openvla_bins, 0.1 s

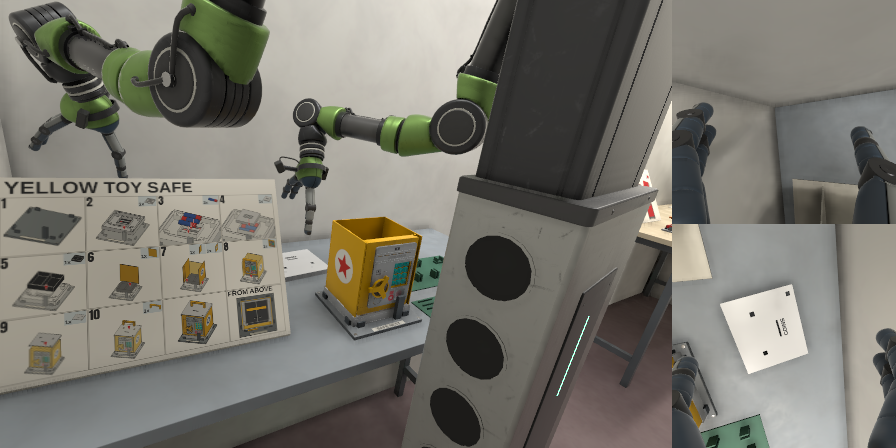R -99 -28 866, -31 85 43, -37 -52 77, 126, tips 0 -89 137, 12 88 137, -12 89 137. L -514 -134 690, -54 64 54, 84 35 42, 126, tips 0 75 145, 12 -74 147, -12 -74 147. Base. Camera 410, 11 -94 -32

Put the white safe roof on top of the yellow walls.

127 144 133 124 122 116 255 128 127 128 128 130 127 128 128 128 128 128 128 128 128 128 255 128 128 128 128 128 128 128 128 128 128 128 128
